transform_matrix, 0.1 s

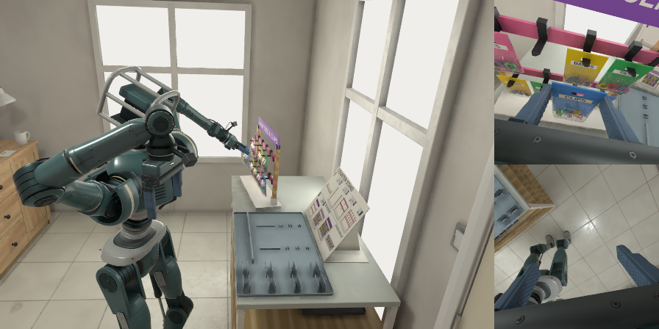R 333 -338 509, 1 0 -100, 0 -100 0, 110. L 203 677 282, 70 42 -57, 51 -86 0, 69. Base. Camera 753 -998 933, -28 88 -38, 95 32 3
right matrix: 1.000 0.002 0.007 0.333 0.002 -1.000 -0.002 -0.338 0.007 0.002 -1.000 0.509; gripper: 0.110
left matrix: 0.494 0.510 0.704 0.203 0.289 -0.860 0.421 0.677 0.820 -0.004 -0.573 0.282; gripper: 0.069
base: 0.000 0.000 0.000

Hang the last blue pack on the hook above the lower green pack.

left matrix: 0.489 0.523 0.698 0.180 0.296 -0.852 0.431 0.717 0.820 -0.004 -0.572 0.286; gripper: 0.065
